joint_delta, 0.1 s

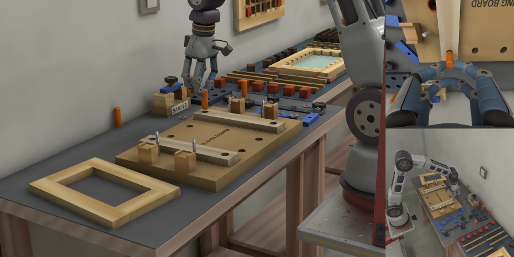R joints 8 17 107 2 48 -100, 833 -70 84, 14 1 -99, -1 100 0, 10, tips 18 -12 146, 18 14 146, -18 4 142, -18 -5 142. Torso joints 324. Base. Camera -60 1215 531, 55 -77 -34, -82 -57 -5

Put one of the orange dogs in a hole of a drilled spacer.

R503505505506489493490t500531481i500455467m500466474r500534475 B500500500
